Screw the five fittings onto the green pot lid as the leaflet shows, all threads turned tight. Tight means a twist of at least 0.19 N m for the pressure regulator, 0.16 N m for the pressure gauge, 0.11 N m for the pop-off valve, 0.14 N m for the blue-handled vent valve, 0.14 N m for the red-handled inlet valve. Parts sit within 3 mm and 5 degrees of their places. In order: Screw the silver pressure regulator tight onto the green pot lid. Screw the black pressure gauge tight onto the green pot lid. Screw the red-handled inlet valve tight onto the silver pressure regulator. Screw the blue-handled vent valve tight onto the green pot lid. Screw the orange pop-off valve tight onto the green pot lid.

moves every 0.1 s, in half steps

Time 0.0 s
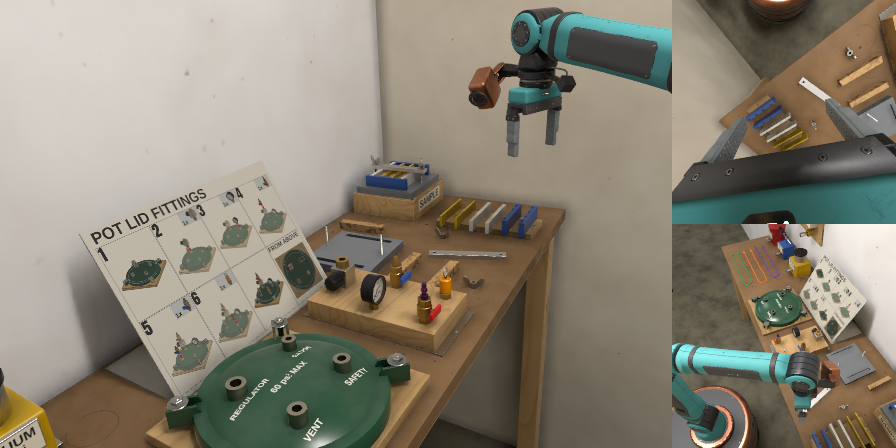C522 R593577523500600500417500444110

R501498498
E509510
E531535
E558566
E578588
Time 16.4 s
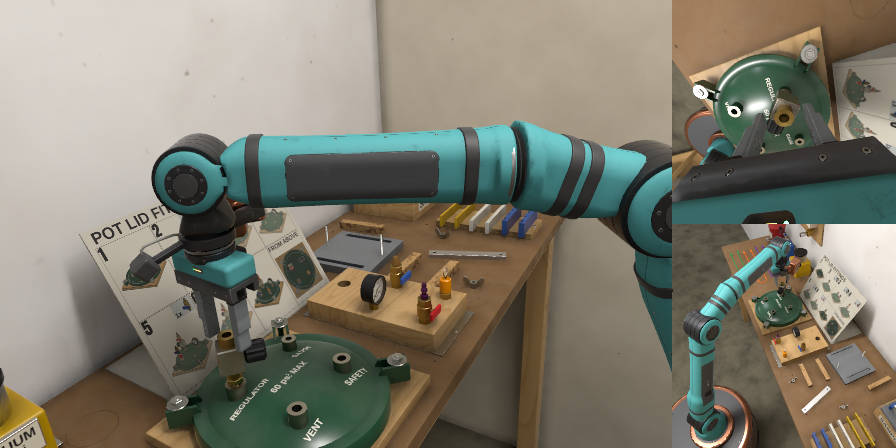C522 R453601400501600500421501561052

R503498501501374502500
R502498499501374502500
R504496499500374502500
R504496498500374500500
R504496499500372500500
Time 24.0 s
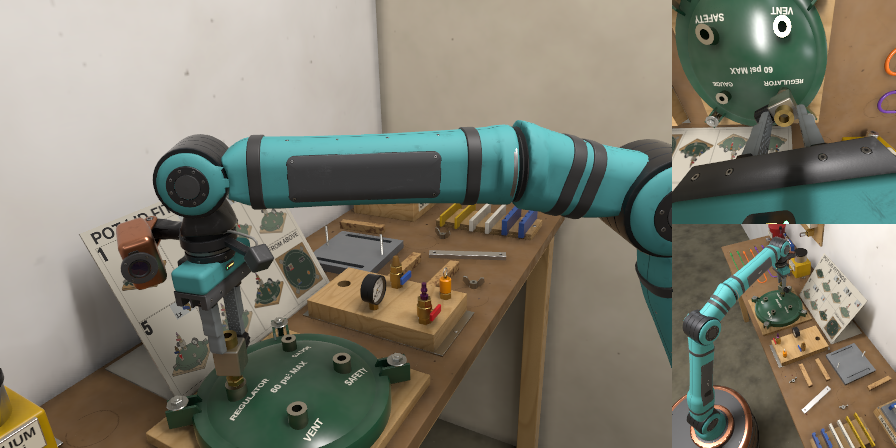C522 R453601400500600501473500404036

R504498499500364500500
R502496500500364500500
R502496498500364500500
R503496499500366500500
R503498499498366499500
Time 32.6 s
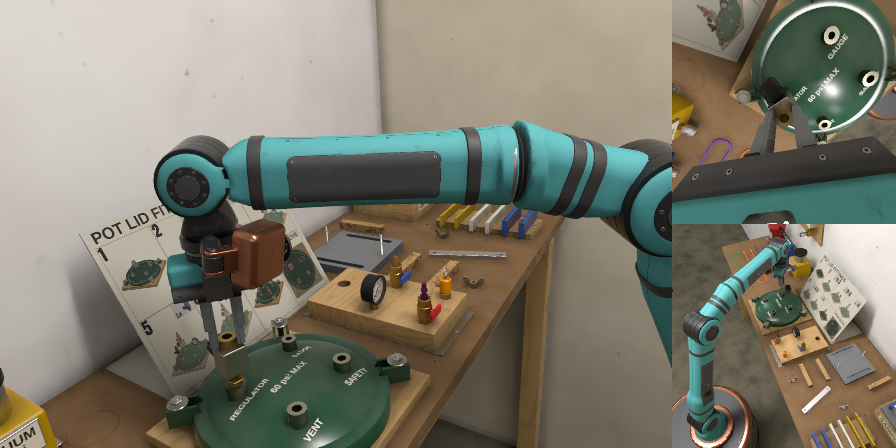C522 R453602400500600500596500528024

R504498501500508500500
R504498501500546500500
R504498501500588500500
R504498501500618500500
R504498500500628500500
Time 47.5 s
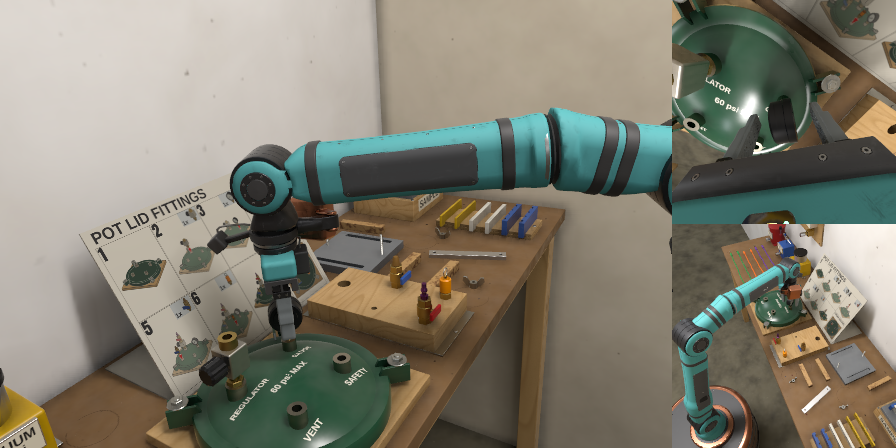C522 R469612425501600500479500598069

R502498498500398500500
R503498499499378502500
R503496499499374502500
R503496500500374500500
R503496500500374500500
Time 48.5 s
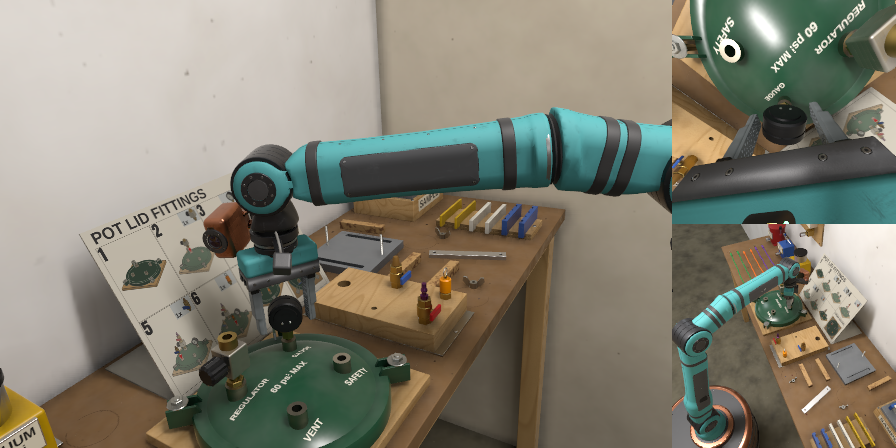C522 R469612425500600501415500447069

R503498499500372500500
R501498498500374500500
R502496499498374501500
R503496501498374501500
R503496501500372500500
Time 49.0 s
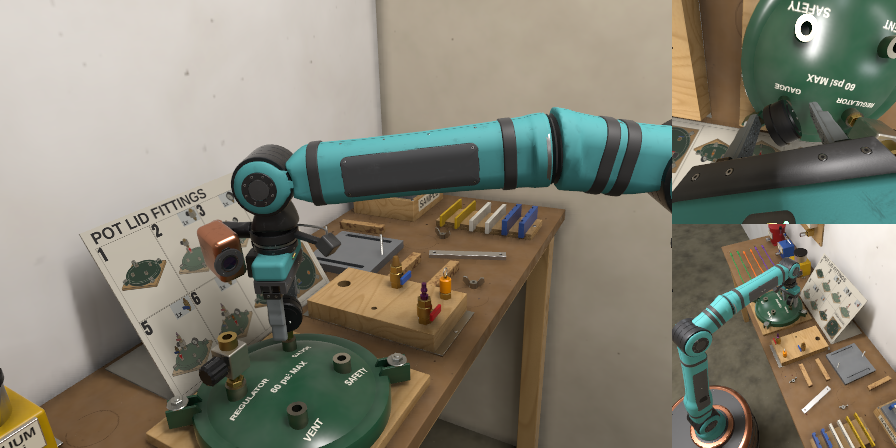C522 R469612425500600500496500400069

R504498500500372500500
R502498498500374500500
R502496499500374500500
R503496499500374500500
R503496500500374500500
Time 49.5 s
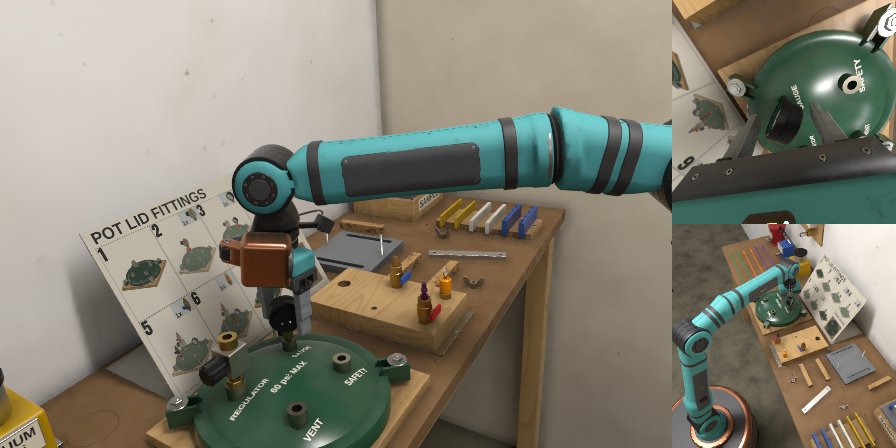C522 R469612425499600500575501434069

R503498500499374498500
R502498499501374497500
R502498499502396499500
R504496500500438500500
R504496500
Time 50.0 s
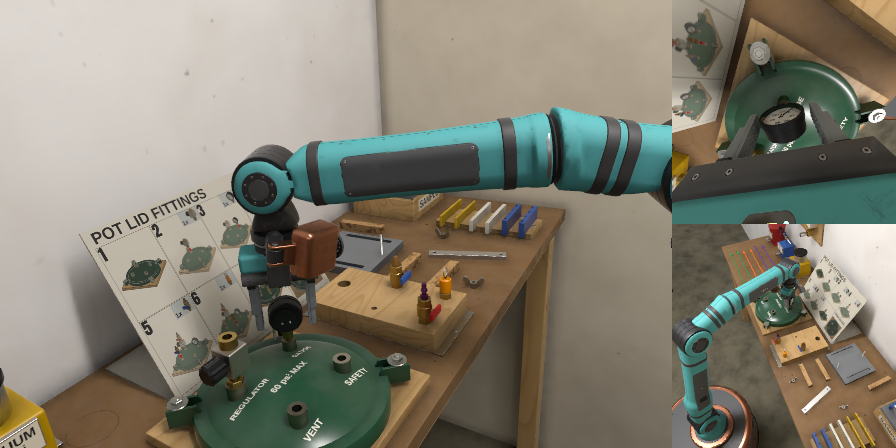C522 R469612425500600500599500513069

hold
R502498498500500500460
R502496498500500500460
R502496498500500500460
R504496499500500500490
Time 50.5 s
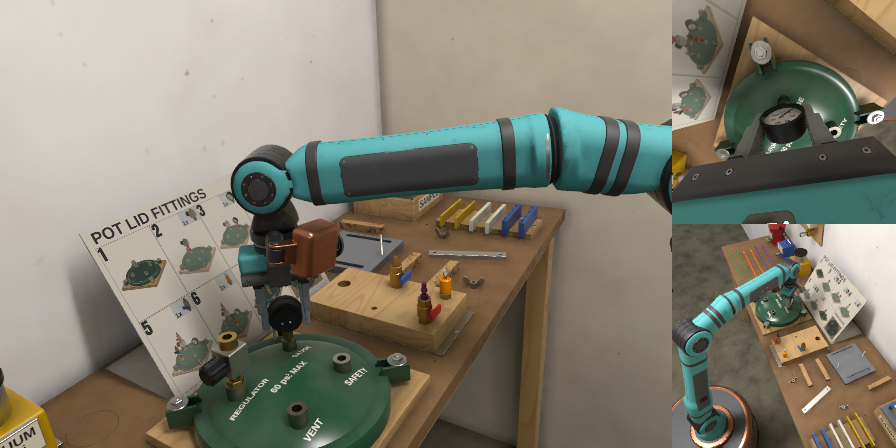C522 R469612425500600500599500514051

R504496499500524500490
R504496499500566500490
R504496501500602500500
R504496500500622500500
R504496499500626500500
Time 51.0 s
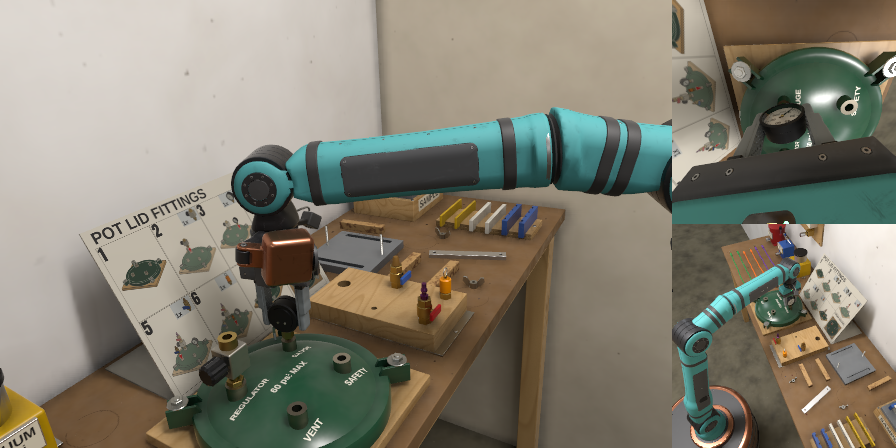C522 R469612425500600500589500454051

R502496499500628500500
R502496499500626500500
R503496500500626500500
R503496500500626500500
R502496501500628500500
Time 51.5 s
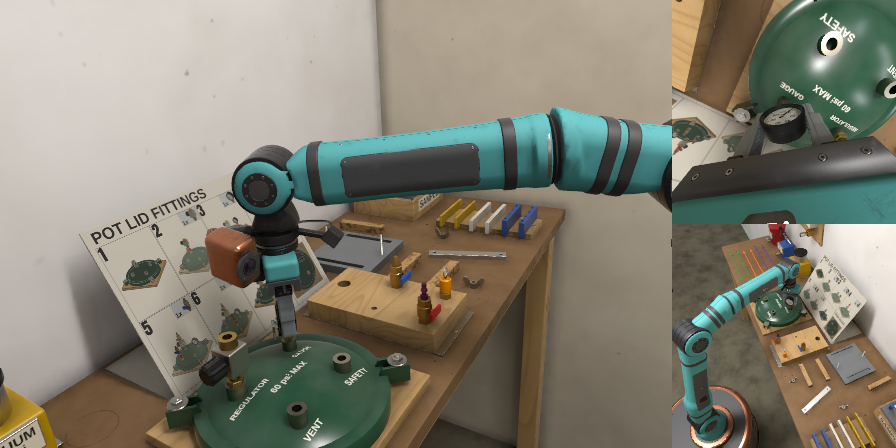C522 R469612425500600500512500401051

R502496500500628500500
R502496500500628500500
R502496500500626500500
R503496501500626500500
R503496501500626500500
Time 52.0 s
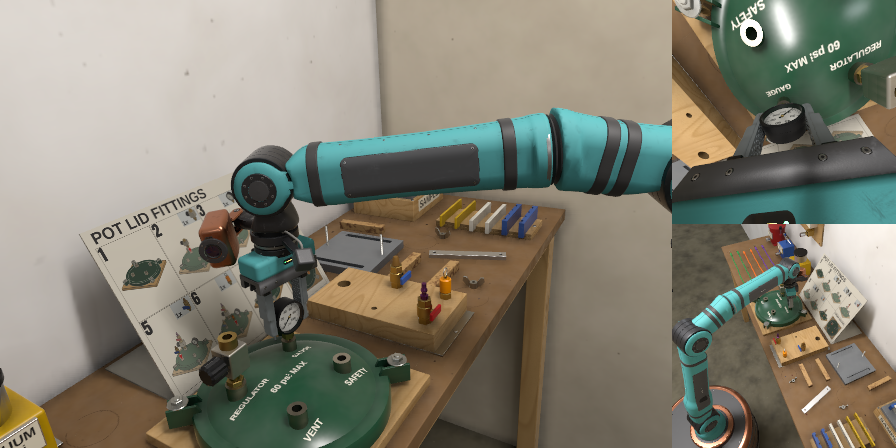C522 R469612425500600500424500435051

R503496500500628500500
R502496501500628500500
R504496502500626500500
R504496501500626500500
R504496502500626500500
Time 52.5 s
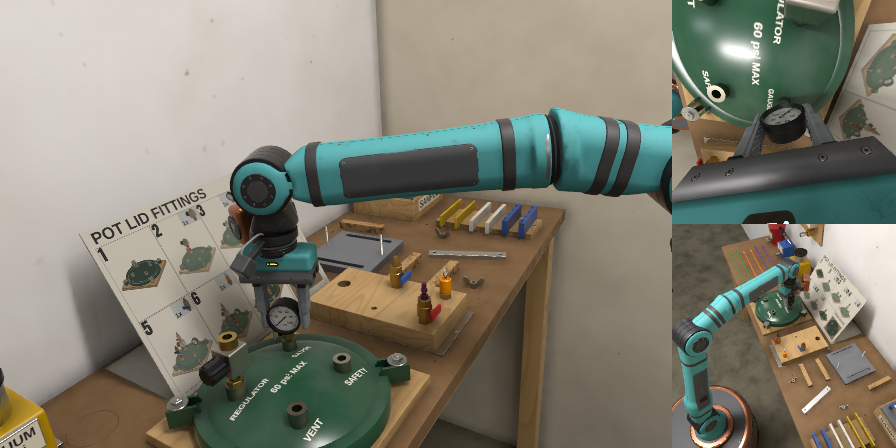C522 R469612425500600500404500527051

R504496501500628500500
R503496501500628500500
R504496502500628500500
R504496502500626500500
R504496501500602500500
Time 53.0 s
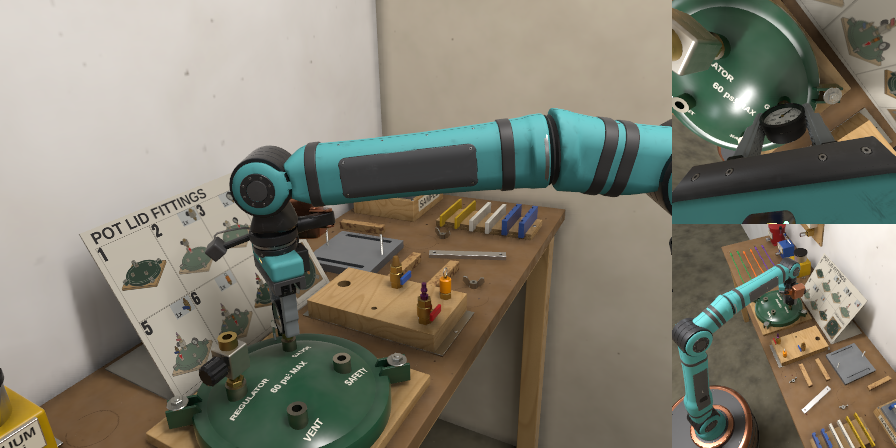C522 R469612425500600500460500592051

R504496502500562500500
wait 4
R502496500500500500500
hold
hold
hold
R502498500500500500500
hold
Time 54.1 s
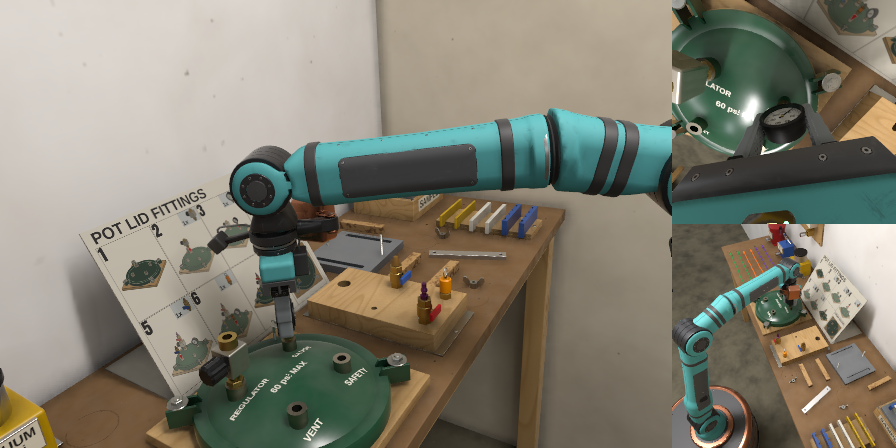C522 R469612425500600500487500599051

hold
hold
R502498500500500500518
hold
hold
R504496499
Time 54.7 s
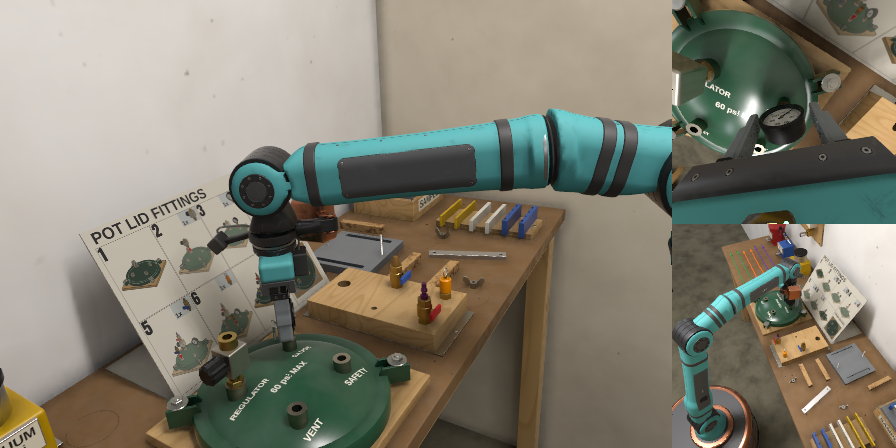C522 R469612425501600500488500599069

R504496499500488500500
R504496499500454502500
R504496501500416502500
R504496501500390500500
R504496500500378500500
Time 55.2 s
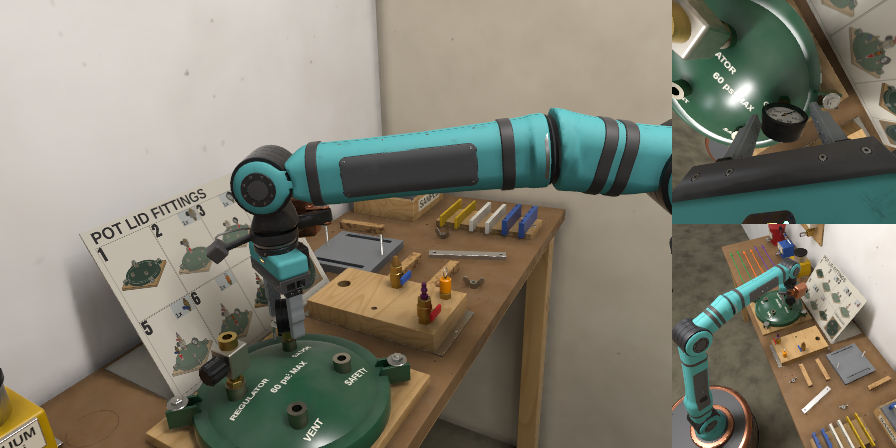C522 R469612425501600500441501580069

R503498499500374500500
R503496500500374500500
R503496500501374502500
R502496499501374502500
R504498499499374502500
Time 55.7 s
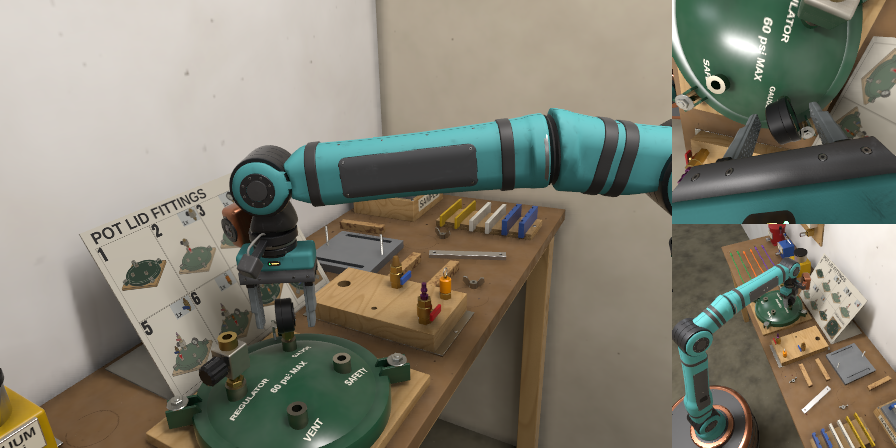C522 R469612425501600500400501505069

R504498498500374500500
R502498500500372500500
R503496499500372500500
R503496499499374502500
R503496500499374501500
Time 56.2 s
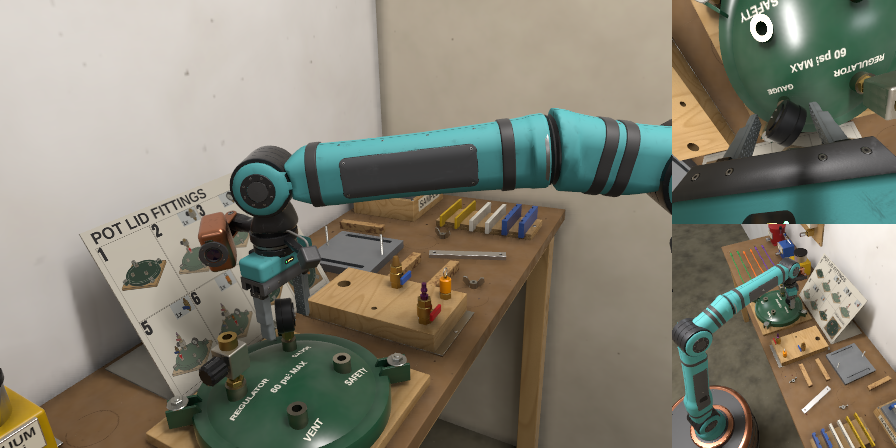C522 R469612425500600501440501420069

R503496500498374501500
R502498499500372500500
R502498500500374500500
R504498500500374500500
R504496501500374500500
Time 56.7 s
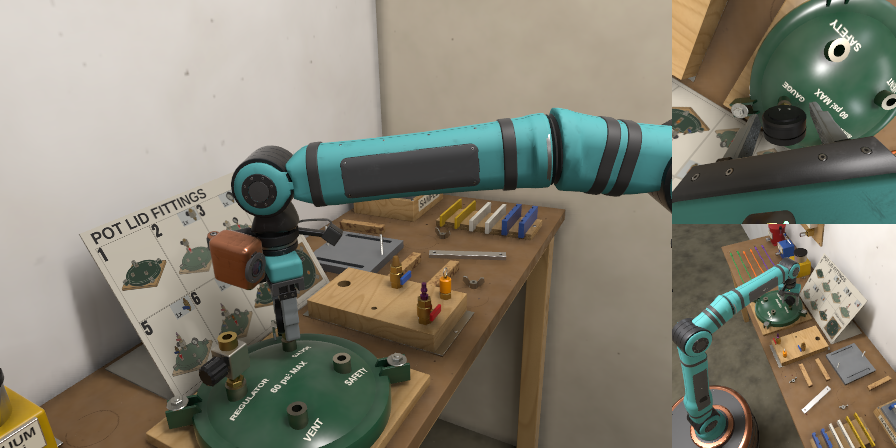C522 R469612425500600500542501409069

R503496499500372500500
R501496498500372500500
R501498499499374499500
R503498500499374498500
R504498500500378500500
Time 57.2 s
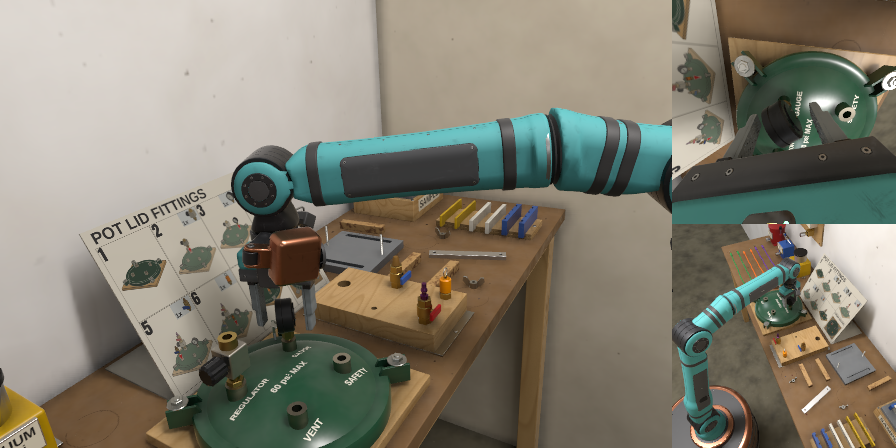C522 R469612425500600500597500475069

R504496499500412500500
hold
hold
R502498500502498500460
R502496500502500500460
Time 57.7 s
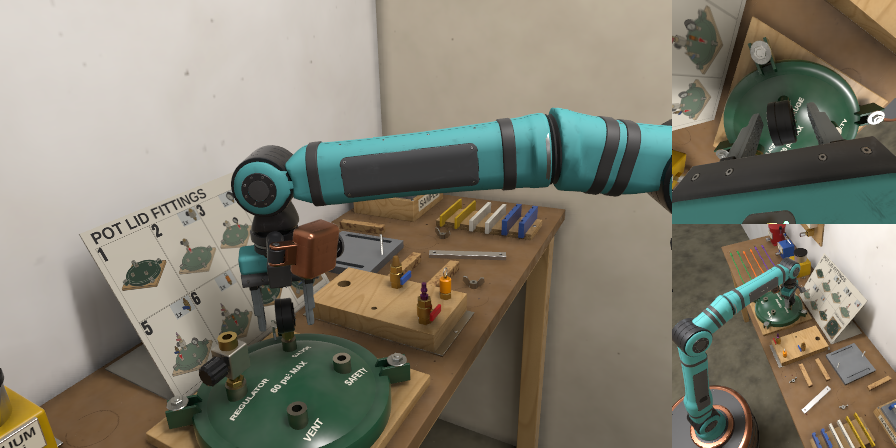C522 R469612425500600500599500514052

R502496498500500500460
R502496498500500500460
hold
hold
R504498499500506500500
R504498499500540500500
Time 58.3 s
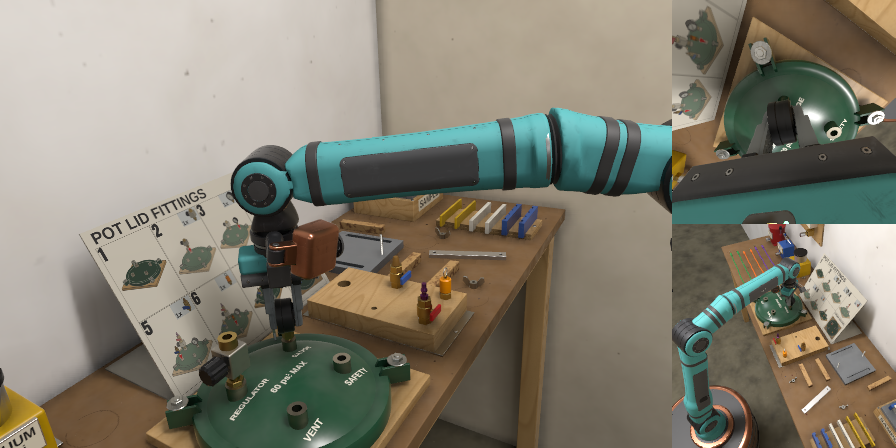C522 R469612425500600500599500513027

R504498498500582500500
R504498500500612500500
R504498500500624500500
R502498499500628500500
R502498499500628500500
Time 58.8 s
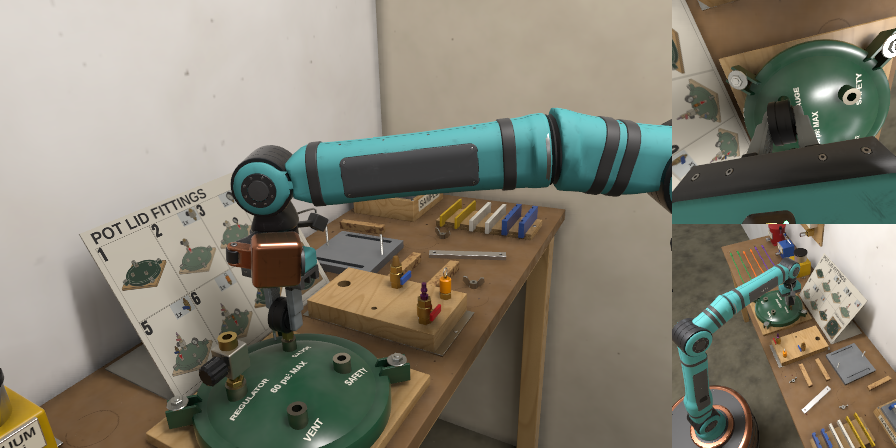C522 R469612425500600500580500440027

R502498499500626500500
R503498500500626500500
R503498499500626500500
R502498501500628500500
R502498500500628500500
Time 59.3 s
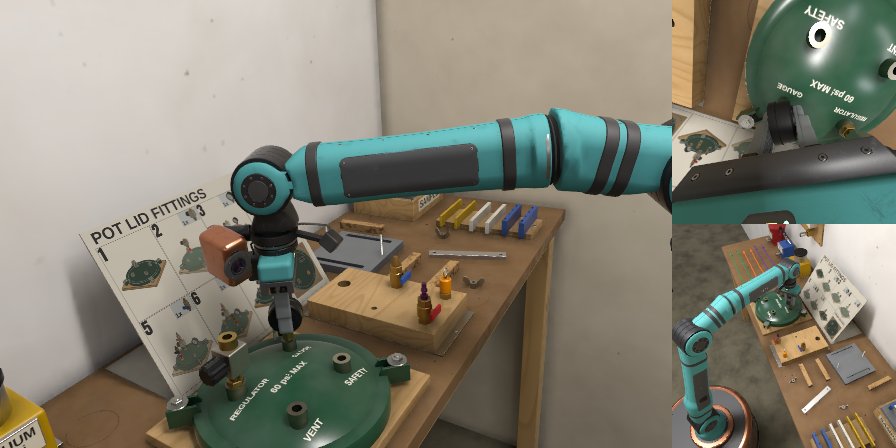C522 R469612425500600500494500400027

R502498500500628500500
R502498499500626500500
R503498501500626500500
R503498500500626500500
R502498501500628500500
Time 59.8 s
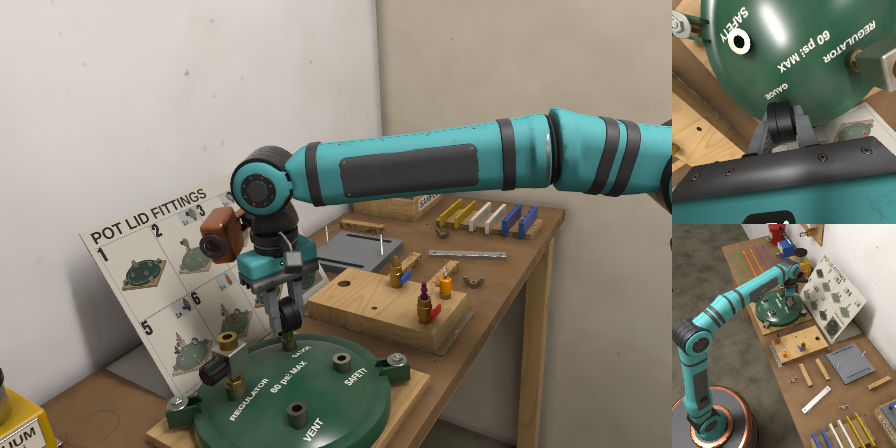C522 R469612425500600500414500449027

R502498501500628500500
R502498501500628500500
R504498500500626500500
R504498502500626500500
R502498501500626500500
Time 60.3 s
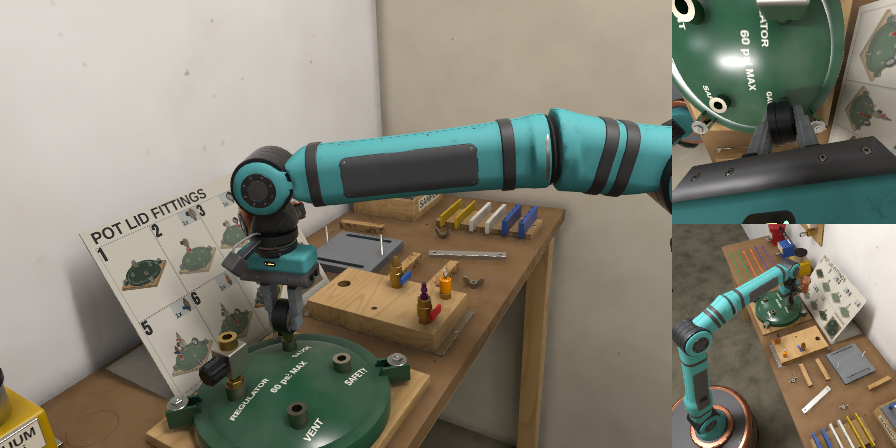C522 R469612425500600500406500535027

R503498501500628500500
R504498502500628500500
R504498501500622500500
R504498500500588500500
hold
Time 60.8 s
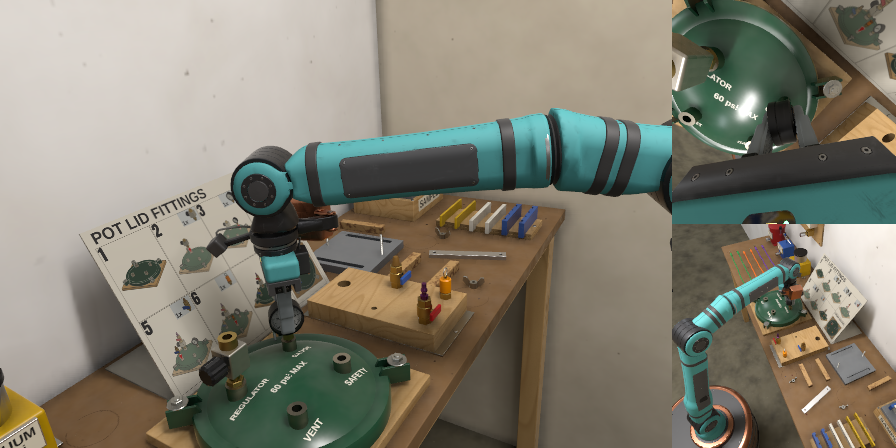C522 R469612425500600500480500598027

R504498501
hold
hold
R502496500500500500500
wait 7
R502496498500500500540
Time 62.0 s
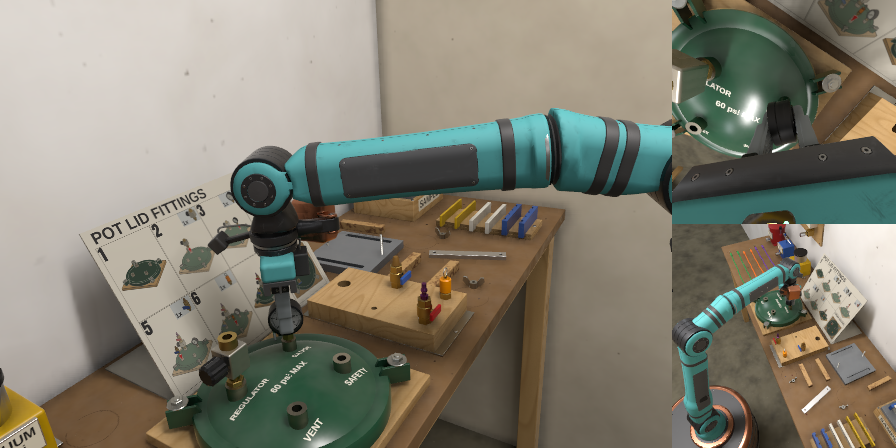C522 R469612425500600500486500599027

R502496498500500500540
R502498498500500500538
hold
R504498501500492500500
R504496501500456500500
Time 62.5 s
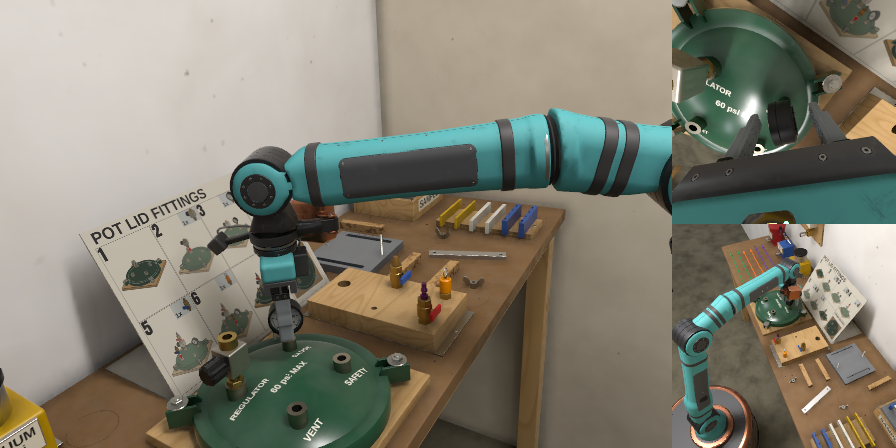C522 R469613425500600500483500599067

R506496501500414500500
R504498501500386500500
R504498500500376500500
R503498499500374500500
R503496500501372501500
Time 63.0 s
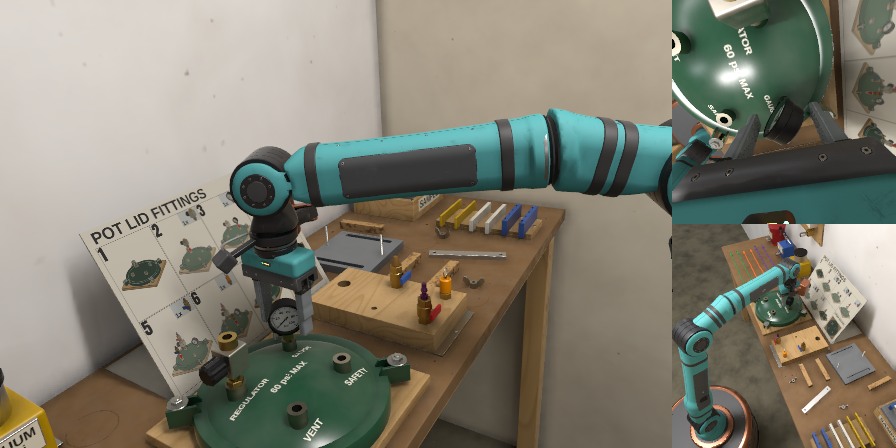C522 R469613425501600500414501550069

R503496500501372502500
R504496498501374502500
R504498499500374500500
R502498500500374500500
R502498500498372500500
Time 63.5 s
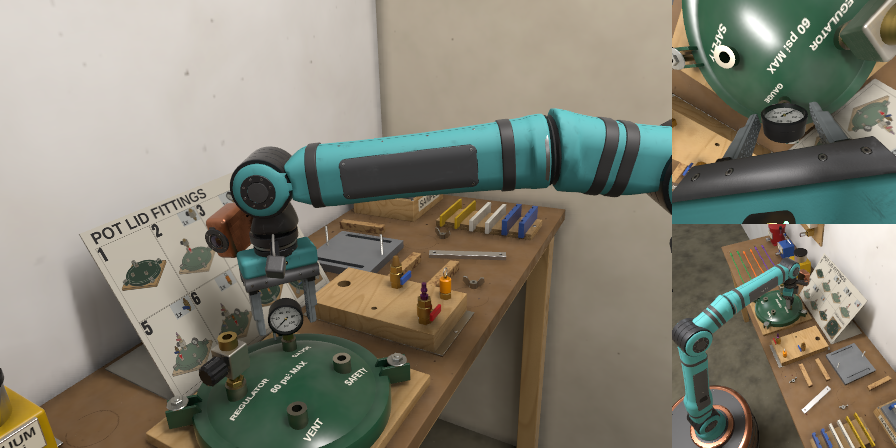C522 R469613425501600501406501465069

R503496499497374501500
R503496499499374502500
R503496500499374501500
R503496500500372500500
R502498499500380500500
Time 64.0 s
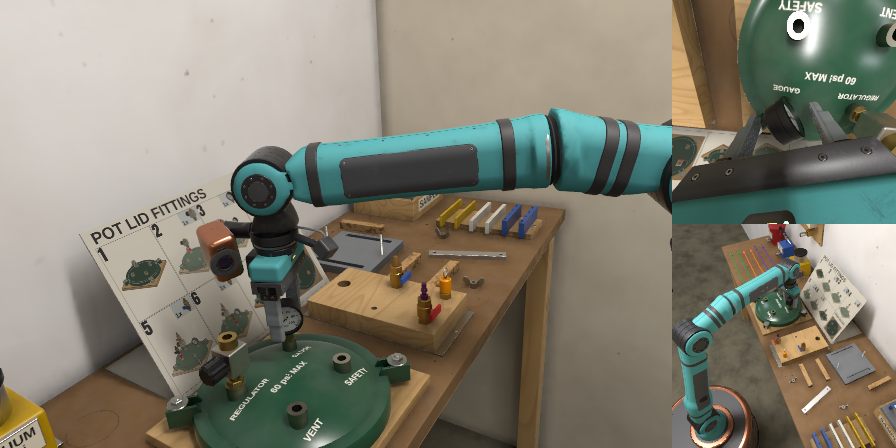C522 R469612425500600500487500401069

R502498500500416500500
hold
hold
R504496499500498500460
R504496499500500500460
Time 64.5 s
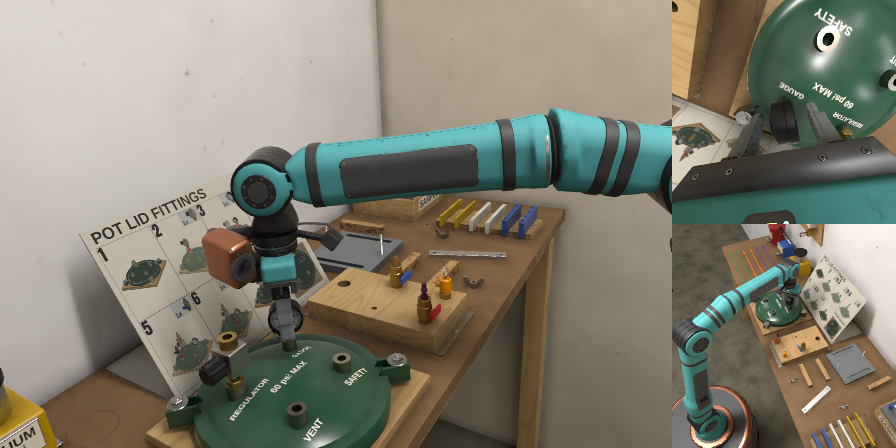C522 R469613425500600500514500401050

R502496498500500500460
R502498500500502500461
hold
hold
R502498500500506500500
R502498500500544500500
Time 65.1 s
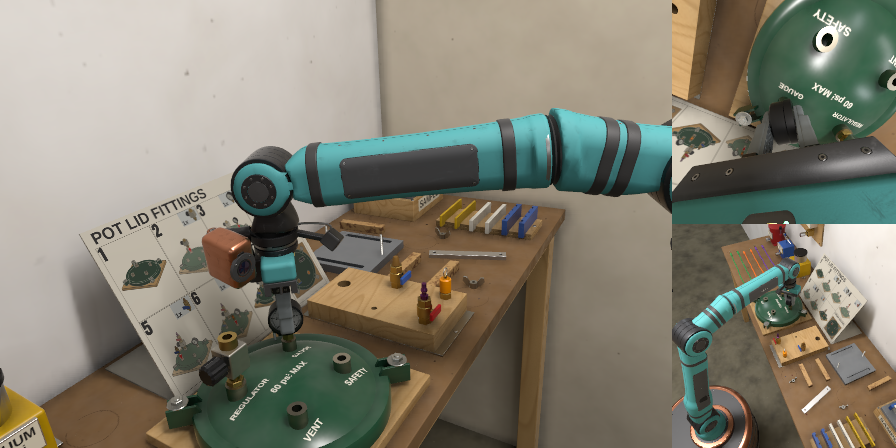C522 R469612425500600500513500401027

R502498500500586500500
R502498500500616500500
R502498500500624500500
R502498499500628500500
R503498501500628500500
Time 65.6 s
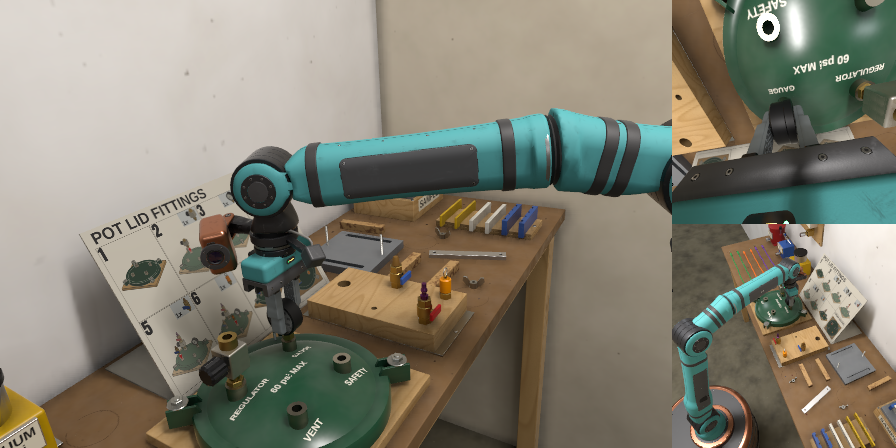C522 R469613425500600500439500421027

R501498502500628500500
R502498501500628500500
R502498501502628501500
R502498501502628501500
R504498502500628500500
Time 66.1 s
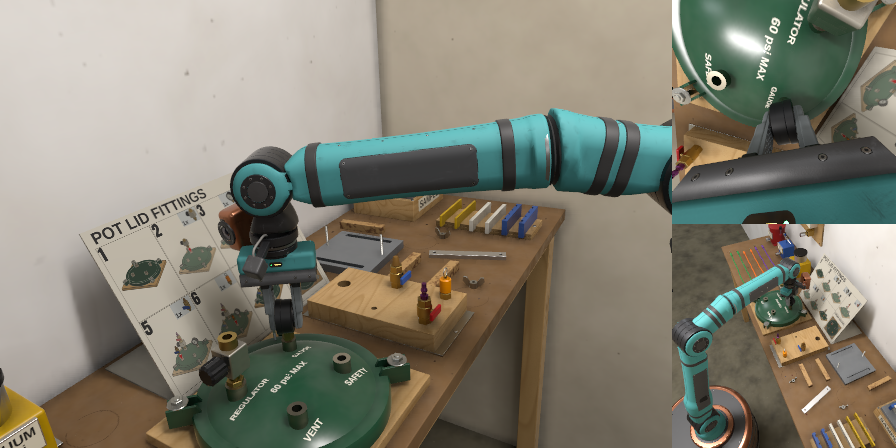C522 R469613425500600500400500497027

R504498502500630500500
R502498501500630500500
R503498501500628500500
R504498502500628500500
R504498501500620500500
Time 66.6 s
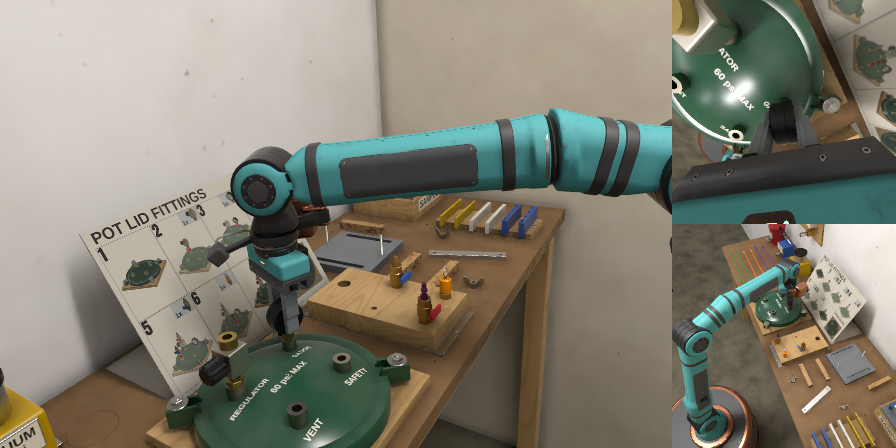C522 R469613425500600500442500582027

R504498500500586500500
hold
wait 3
R502496500
hold
hold
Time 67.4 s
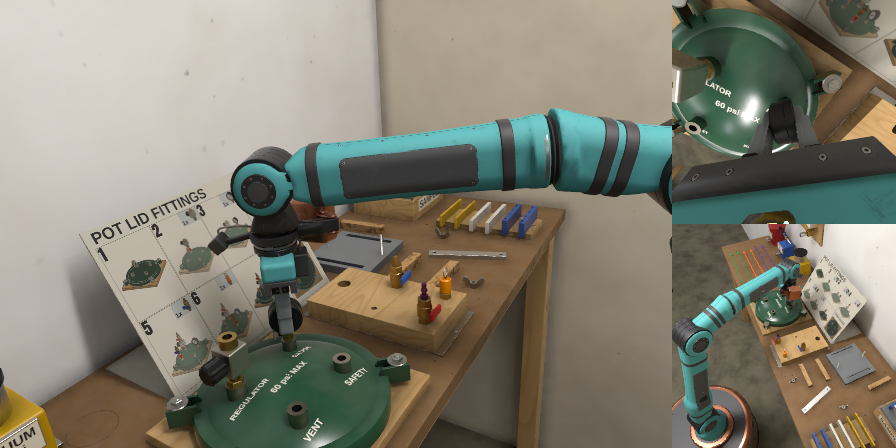C522 R469613425500600500486500599027

hold
R504496499500500500540
R504496499500500500540
R504496499500500500540
R502498500
hold
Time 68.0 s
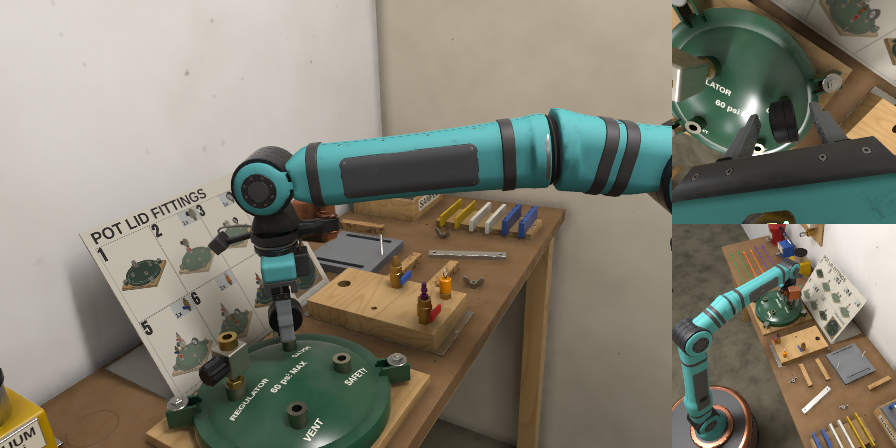C522 R469613425500600500486500599069

hold
R502496498500484500500
R504496499500444500500
R504498501500406500500
R504498501500382500500
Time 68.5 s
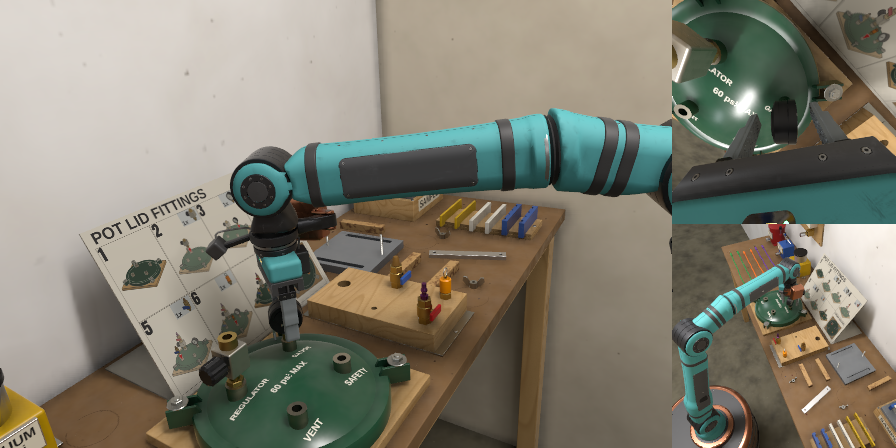C522 R469613425500600499467501594069

R504498500500374500500
R503496500502372501500
R503496500501374501500
R503496501501374502500
R504498499500374500500
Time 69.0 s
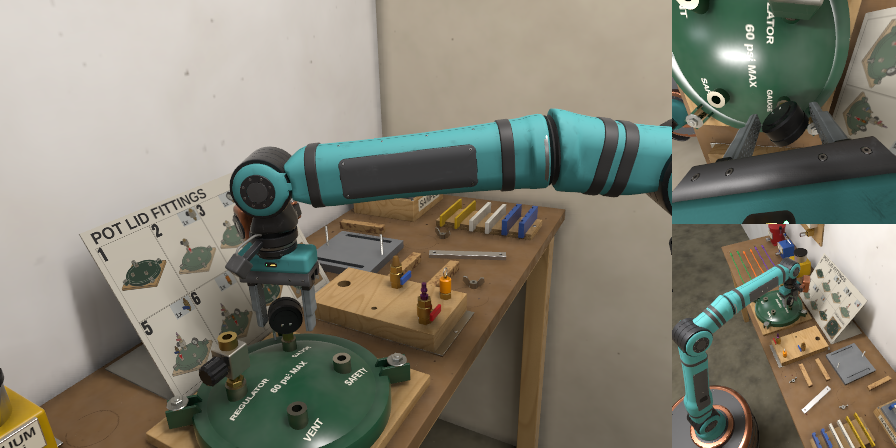C522 R469613425501600500401501517069

R504498499498374500500
R502498498498374500500
R502496500500372502500
R503496499499372502500
R503496499499374502500
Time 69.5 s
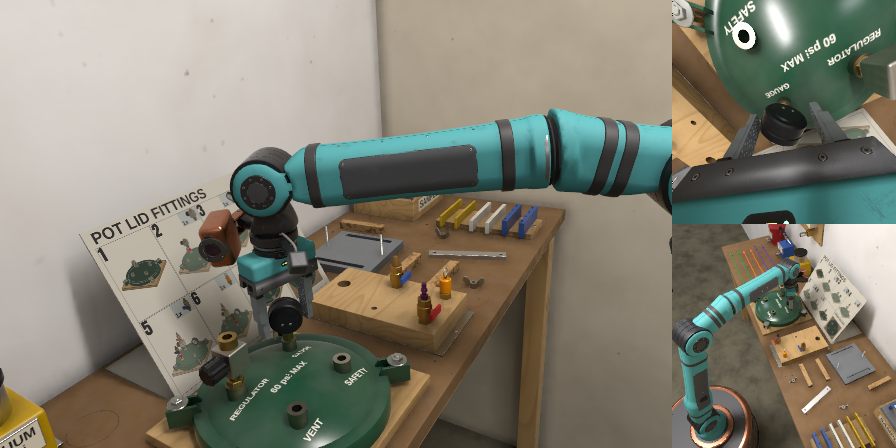C522 R469613425500600500424501435069

R503498500500374500500
R503498501500374500500
R504496499500390500500
R504496499500430500500
hold
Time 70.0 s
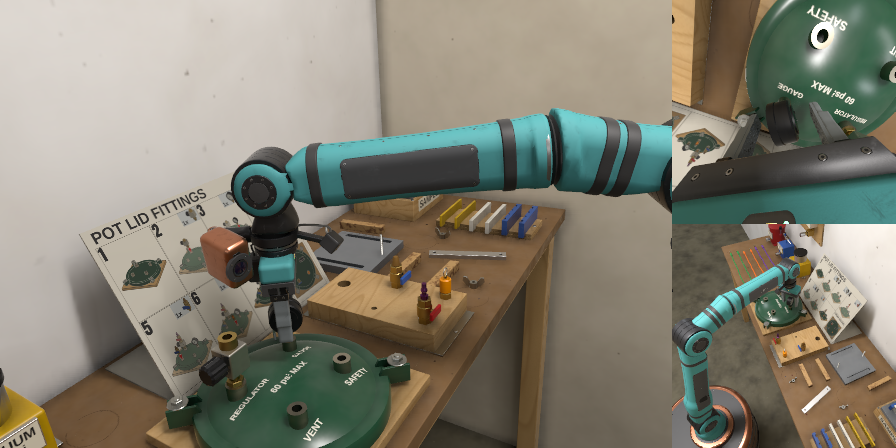C522 R469613425500600501510501401069

R502498500500492500500
R502498500498500500460
R502496498498500500460
R502496498500500500460
R502496498500500500461
